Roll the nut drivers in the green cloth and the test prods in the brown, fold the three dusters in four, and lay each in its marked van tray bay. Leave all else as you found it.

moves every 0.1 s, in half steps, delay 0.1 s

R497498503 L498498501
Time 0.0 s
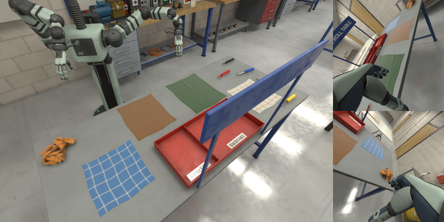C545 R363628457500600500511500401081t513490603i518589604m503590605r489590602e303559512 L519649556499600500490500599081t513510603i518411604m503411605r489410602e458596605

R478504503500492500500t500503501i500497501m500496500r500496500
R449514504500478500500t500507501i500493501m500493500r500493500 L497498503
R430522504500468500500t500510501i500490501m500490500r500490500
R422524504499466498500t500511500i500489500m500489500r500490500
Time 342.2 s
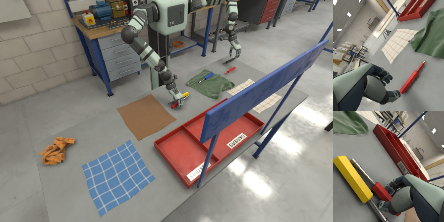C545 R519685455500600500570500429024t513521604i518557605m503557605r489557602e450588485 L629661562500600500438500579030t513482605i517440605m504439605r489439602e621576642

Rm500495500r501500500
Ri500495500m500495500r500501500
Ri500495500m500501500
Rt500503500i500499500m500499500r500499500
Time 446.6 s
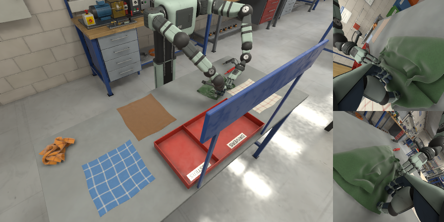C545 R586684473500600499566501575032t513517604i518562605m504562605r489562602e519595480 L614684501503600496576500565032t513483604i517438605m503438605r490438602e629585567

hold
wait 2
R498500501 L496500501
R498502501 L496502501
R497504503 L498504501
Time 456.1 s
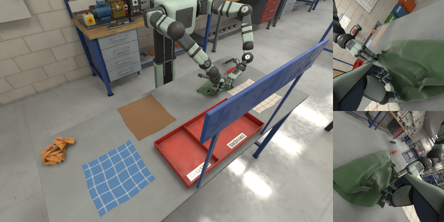C545 R582675477506600494570501572000t511534605i519544606m502545606r489538602e512580475 L612681498500600496581502558032t512483605i518439606m503438606r489438602e626585563

L498510501
L496510501
L497510503
hold
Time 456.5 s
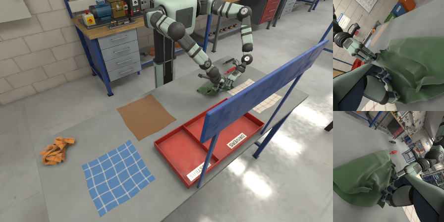C545 R583675477506600494570501572000t511534605i519544606m502545606r489538602e512580475 L612684498500600496581502558032t512483605i518439606m503438606r489438602e626587563

L498500501
hold
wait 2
L499502503
L499506503
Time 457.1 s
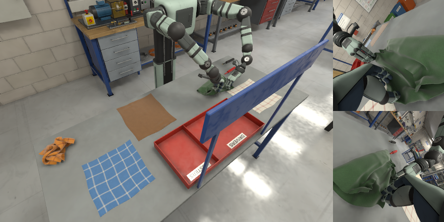C545 R583675477506600494570501572000t511534605i519544606m502545606r489538602e512580475 L612684498500600496581502558032t512483605i518439606m503438606r489438602e626587563

L498506501
L496506501
L496506501
hold
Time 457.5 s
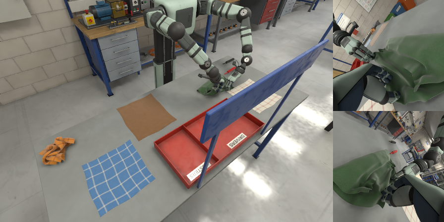C545 R583675477506600494570501572000t511534605i519544606m502545606r489538602e512580475 L612685498500600496581502558032t513483605i518439606m503438605r489438602e626588562

R498500501
hold
hold
hold
Lt500499500
Lt500498499
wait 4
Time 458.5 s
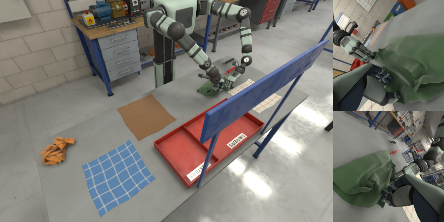C545 R583675477506600494570501572000t511534605i519544606m502545606r489538602e512581475 L612685498501600496581502558032t513483604i518439606m503438606r489438602e625588562

L497504503504500499500
L497504503505500496500
L496506501t500499501
hold
Li500499500
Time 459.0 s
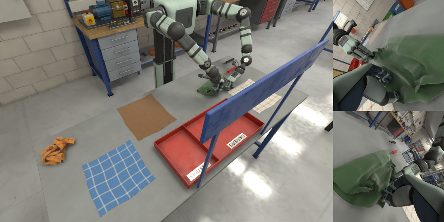C545 R582675477506600494570501572000t511534605i519544606m502545606r489538602e512581475 L611685498502600498581499558031t512483604i518439605m503439605r489438602e625588561

hold
Lt501500500
Li500499500
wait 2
Lt500496500i500504500m500504500r500503500
Lt500495500i500505500m500505500r500505500
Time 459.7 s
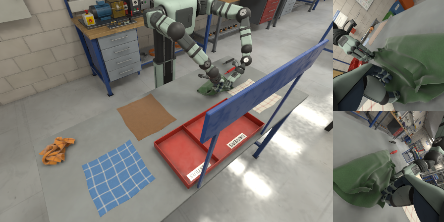C545 R582675477506600494570501572000t511534605i519544606m502545606r489538602e512581475 L612685498502600498581499558031t513483604i518439605m503438605r489438602e625588561

Li500505500m500505500
Lt500495500i500505500m500505500r500505500
Lt500495500i500505500m500505500r500504500
Li500505500m500505500r500504500
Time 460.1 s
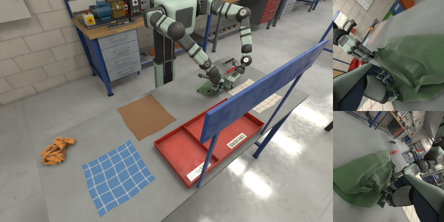C545 R582675477506600494570501572000t511534605i519544606m502545606r489538602e512581475 L612685498502600498581499558021t512479605i518445606m504445605r489444602e625588561

Lt500495500i500506500m500505500r500504500
L499504504t501495500i500506500m500505500r500504500
Lt501495500i500506500m500506500r500504500
L497506503t501494500i500507500m500506500r500505500
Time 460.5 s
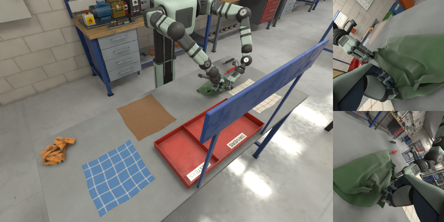C545 R583675477506600494570501572000t511534605i519544606m502545606r489538602e512581475 L612685498502600498581499558011t512474605i518451606m504451606r489449602e625588561

Lt500494500i500507500m500506500r500505500
Lt500494499i500508498m500506499r500505500
Lt500493499i500508497m500507499r500505500
Lm500507499r500505500
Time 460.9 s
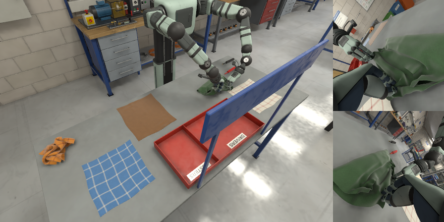C545 R582675477506600494570501572000t511534605i519544606m502545606r489538602e512581475 L611685498502600498581499558000t512471605i518459605m503456606r489454602e625588561

L499506504t501493498i499504498m500503498r500506500
Lt503481494i498510496m500505497r500505500
Lt504472487i497515492m501508495
Lt505470485i498517491m501509495
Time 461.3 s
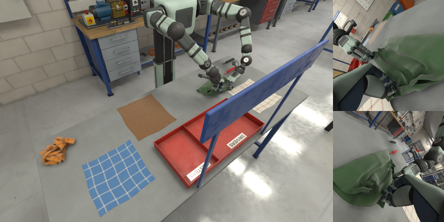C545 R582675477506600494570501572000t511534605i519544606m502545606r489538602e512581475 L612685498502600498581499558000t511468605i517460605m503460605r489461602e625588561

hold
Lt505472486
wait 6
L497508503
L497506503
hold
hold
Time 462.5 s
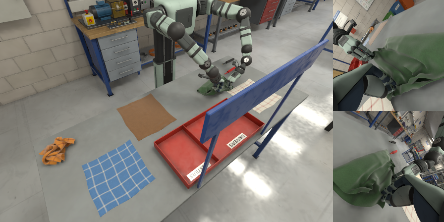C545 R582675477506600494570501572000t511534605i519544606m502545606r489538602e512581475 L612685498502600498581499558000t512466604i518460605m505458605r489461602e625588561

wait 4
R496496501 L497498505
R496494499499502498500 L496488508501500502500
R496494499 L498480507499500503500
R494492502500500500500 L500476506
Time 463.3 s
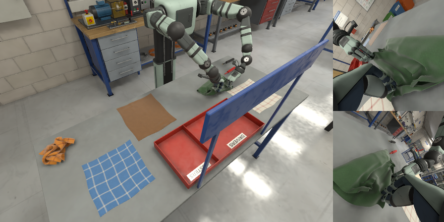C545 R582675477506600493570500571000t511534605i519544606m502545606r489538602e511580475 L612683498501600498581500558000t512466604i518460605m505458605r489461602e626586562

R494492502 L498476507499500503500
R494494500 L498478507499500503500
R494494500 L499478509498496501500
R494492502 L497482511497494497500
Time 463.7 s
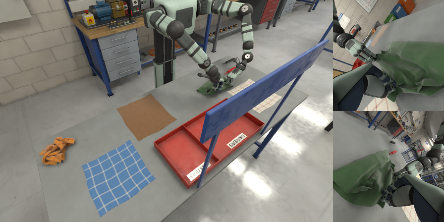C545 R581673477506600493570501571000t511534605i519544606m502545606r489538602e511579474 L612679499500600497581502558000t512466604i518460605m505458605r489461602e627583564

R494492502 L494482513497494497500
R494494502 L494482515499494496500
R494494502 L496482514499492496500
R494492502 L495482512499492496500
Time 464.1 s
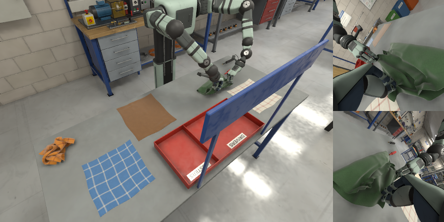C545 R581672477506600493570501571000t511534605i519544606m502545606r489538602e510578474 L611676502503600496578500562000t512466604i518460605m505458605r489461602e628579567

R494492500 L495482512497494497500
R494494500 L495484512497494497500
L497490509499496496500
hold
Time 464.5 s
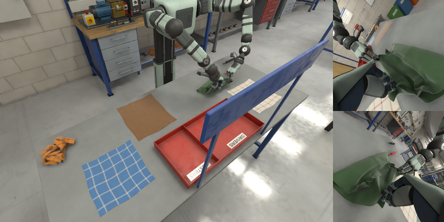C545 R580671477506600493570500571000t511535605i519545606m502545606r489538602e509576474 L610672504505600494575500566000t512466604i518460605m505458605r489461602e630575571

hold
hold
hold
R496496508499500498500 L494494508499496498500
R494492513497500497500 L490488514497494497500
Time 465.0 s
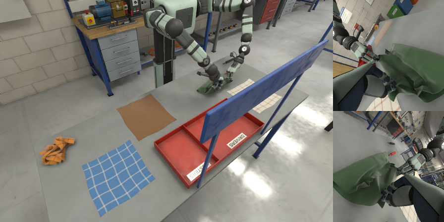C545 R580671477507600493570500571000t511535605i519545606m502545606r489538602e509576474 L610672505506600494574499567000t512466604i518460605m505458605r489461602e630574572

R494488515 L488486516497494497500
R496488514497500497500 L488486516497494497500
R496490514497500497500 L488486514497494497500
R496492514497500497500 L488486514497494497500
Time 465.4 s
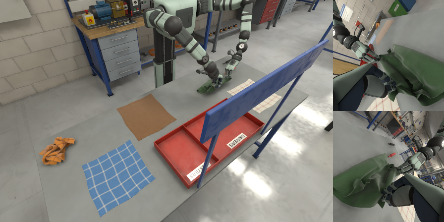C545 R580669480509599491570500571000t511535605i519545606m502545606r489538602e508573474 L608669508509599492571500570000t512466604i518460605m505458605r489462602e631571576

R492490515496500495500 L488488514497496497500
R490488516496500495500 L488488516496498495500
R488488516496500495500 L488488516494500496500
R488488516496500495500e486494496 L488490516494500496500e506498517
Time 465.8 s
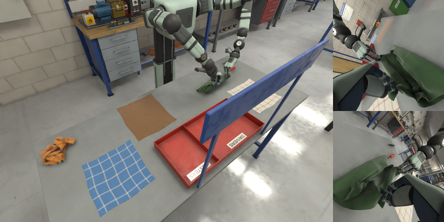C545 R579667483512599488570500571000t511535605i519545606m502545606r489538602e506570473 L606667511512599489570500572000t511466604i518460605m505458606r489462602e632568580

R488490516494500496500e488494495 L488488516496500495500e506502519
R489490518 L488488516496500495500e502494514
R487492519497500497500 L487492519494500496500e502494512
R483494520496500495500 L485496519496500495500e504502513
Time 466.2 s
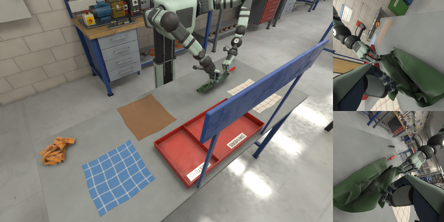C545 R577665486514598485570500571000t511535605i519545606m502545606r489538602e504568473 L604665514515598486570500572000t511466604i518460605m505458606r489462602e633568583

R483496520494500496500 L483496520496500495500e504500511
R483498520494500496500 L483496520496500495500
R483496520496500495500 L485496519497500497500
R483496520496500495500 L483498520497500497500
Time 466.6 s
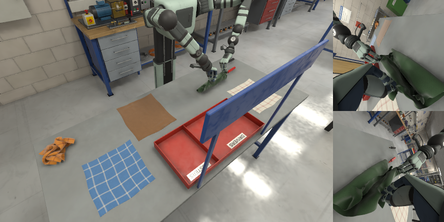C545 R574664490518597482571500571000t511535605i519545606m502545606r489538602e501566472 L601664518519597483570499572000t511466604i518460605m505458606r489462602e634567586

R483500518497500497500 L483500520494500496500
R482506516497500497500 L485504518
R484506516497500497500 L484506516497500497500
R484506516497500497500 L482506514497500497500
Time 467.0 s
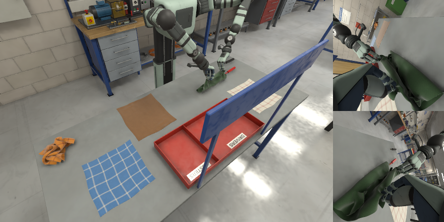C545 R570665494521595479571500571000t511535605i519545606m502545606r489538602e499566472 L598665522521596480570500572000t511466604i518460605m505458606r489462602e634568589

R484506516497500497500 L484506516497500497500
R482506516497500497500 L484506516497500497500
R482506516497500497500 L484506516497500497500
R483506514497500497500 L484506516497500497500
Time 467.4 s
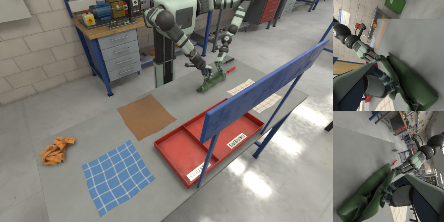C545 R568666497523595477571500571000t511535605i519545606m502545606r489538602e498566471 L595666524523595478570500572000t510466604i518460605m505458606r489462602e635570590

R490504508 L490502509
L495500504
hold
hold
L498498501
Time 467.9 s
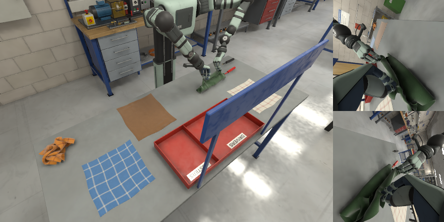C545 R566667498524594476571500571000t511535605i519545606m502545606r489538602e498567471 L594667526524594477570500572000t510466604i518460605m505458606r489462602e635572590

hold
R495500504497500499500 L495500504499500498500
R492504509497498497500 L490504508497500497500
R489508510497498497500 L487508513497500497500
R487508511497500497500 L487508513497500497500
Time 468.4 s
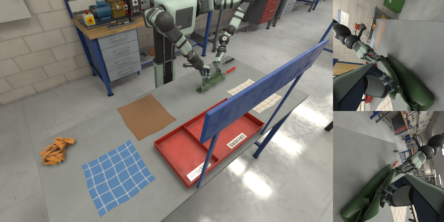C545 R566668499526593475570500571000t511535605i519545606m502545606r489538602e497568471 L592668527525594476570500572000t510466604i518460605m505458606r489462602e636573590

R487508513497500497500 L487508513496500495500
R487508513497500497500 L485508513496500495500
R489508510497500497500 L487508513497500497500
R489510510497500497500 L487508513497500497500
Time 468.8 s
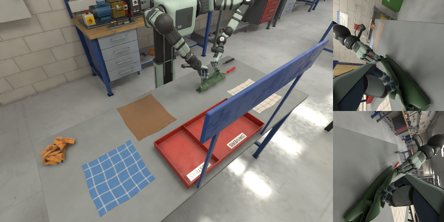C545 R564669501527592473570500571000t511535605i519545606m502545606r489538602e497570470 L590669529528592473570499572000t510466604i518460605m505458606r489462602e636576591

R487510511497500497500 L487508513497500497500
R487508511496498495500 L485508513497500497500
R489508510494498496500 L487510511494502496500
R489512510495500497500 L487512511494502496500
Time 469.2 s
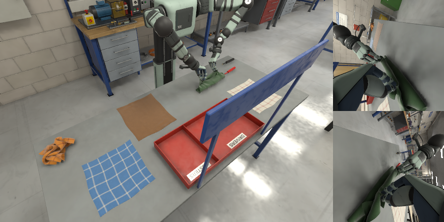C545 R561672503530591471570500572000t511535605i519545606m502545606r489538602e496573469 L588671531530591471570499572000t510466604i518460605m505458606r489462602e636580591

R490512509497500497500 L489512512496500495500
R490512509496500495500e490526495 L489512512496500495500
R490512508496500495500 L489512510495500497500
R490512508496500495500 L489514510495500497500
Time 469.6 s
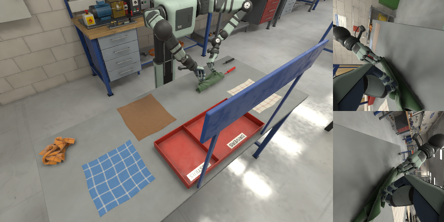C545 R560674505533589468570500572000t511535605i519545606m502545606r489538602e495577469 L586674533533589468570499571000t510466604i518460605m505457606r489462602e637586593

R490512509496500495500 L489512510496500495500
R490514509495500497500 L489512510496500495500
R490514508495500497500 L489514510496500495500
R492514507496500495500 L492516509497500497500
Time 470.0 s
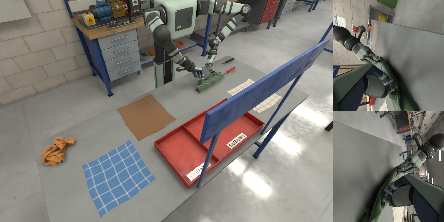C545 R558677506535587465570500572000t511535605i519545606m502545606r489538602e494582468 L584677535535587466570500571000t510466604i518460605m505457606r489462602e636592594

R492516507 L494516506497500497500
R492516507497500497500 L492514507495500497500
R493512504 L494510506497500497500
R495506504497500499500 L497506505
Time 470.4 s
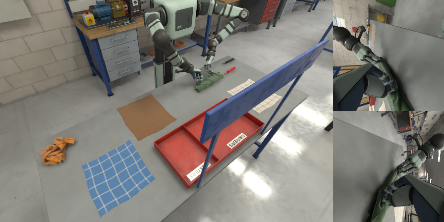C545 R557681507538585463570500572000t511535605i519545606m502545606r489538602e493587468 L582681536537585463570500571000t510466604i518460605m505457606r489462602e636599594

R498500501
hold
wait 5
R498500501 L497500503
R498504501 L497504503
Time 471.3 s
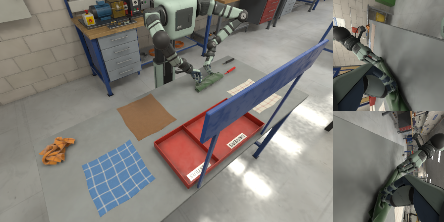C545 R557681508538585462570500572000t511535605i519545606m502545606r489538602e493588468 L582681537538585463570500571000t510466604i518460605m505457606r489462602e635600594

R499508503502500499500 L498506501
R497508503 L498506501
R496506501 L496506501
R498506501 L496506501498498501500
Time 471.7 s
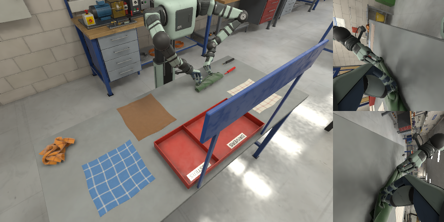C545 R557683508538585463570500572000t511535605i519545606m502545606r489538602e494589468 L582683537538585463570500571000t510466604i518460605m505457606r489462602e635601594

R498508501 L499508503
R498508501 L499508503500500500500
R498506501
R498498501 L498496501500500500500
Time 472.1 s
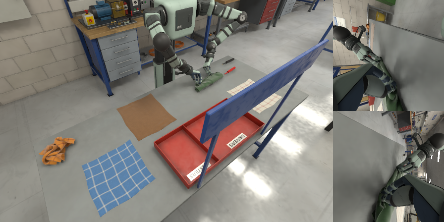C545 R557684508538585463570500572000t511535605i519545606m502545606r489538602e494591468 L582684537538585463570500572000t510466604i518460605m505457606r489462602e635603594

hold
R498500501
hold
hold
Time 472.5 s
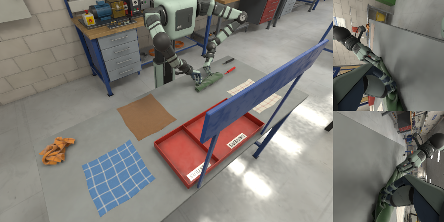C545 R557684508538585463570500572000t511535605i519545606m502545606r489538602e494590468 L582684537538585463570500572000t510466604i518460605m505457606r489462602e635602594

hold
Rt505528486i497482492m502491495r500501500 Lt505476488i498515492m499509495r500499500
Rt503514493i498493496m502499497r500507501 Lt504488495i499504498m499500498r500493501
R498498501t502493499i499508499m501509499r499516502 Lt503507500i500487501m499488500r499484501
Rt501483500i499515499m501514500r500520500 L498498501t503516501i500483501m500484500r500480500
Rt502480501i499515500m501515500 Lt503519501i500480500m500485499r500487500
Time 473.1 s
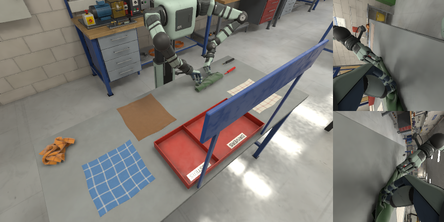C545 R557684508538585463570500572000t511535604i518547606m503548605r489545603e494590468 L582684537538585463570500572000t510465603i518458605m503454605r489455603e635602594

Rt500486501i500511500m500510500 Lt501514501m500491500r501493499
Rt500495500i500504500m500504500r500504500 Lt500505500i500494500m500496500r501496500
Li500499500
Rm500499500
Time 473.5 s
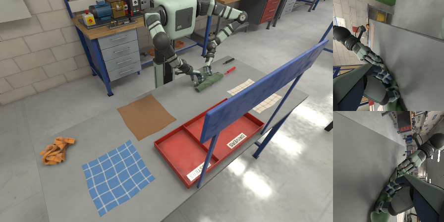C545 R557684508538585463570500572031t513518605i518561605m503562605r489560602e494590468 L582684537538585463570500572031t513483604i518439605m503439605r490441602e635602594

Lr500499500
hold
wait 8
R494492506503500503500 L494490506503500503500
R489484510506502504500 L490482509506500504500
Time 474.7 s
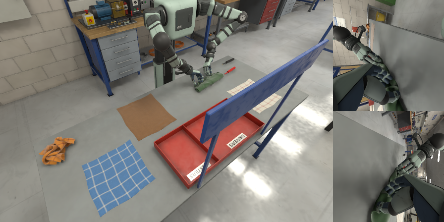C545 R557683508538585463570500572030t513518605i518561605m503561605r489561603e494590468 L582684537538585463570500572031t513482604i518439605m503439605r490439602e635602594

R487480511506502506500 L489480510506500506500
R487480511507500508500 L489480510509502508500
R494476506509500510500 L496476506509502510500
R500472500512500511500 L500474500513500513500
